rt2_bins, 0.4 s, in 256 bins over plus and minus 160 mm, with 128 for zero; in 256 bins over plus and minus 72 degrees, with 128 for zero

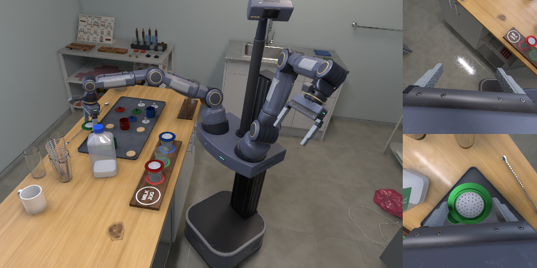R 673 -423 153, 14 1 -99, 6 -100 0, 89. L 274 457 470, 56 -4 -83, -8 -100 0, 110. Base. Camera 1010 888 992, -52 -63 -57, -80 60 6

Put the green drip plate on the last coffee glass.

0 92 179 147 128 128 129 56 128 128 128 128 128 128 0 128 128 128
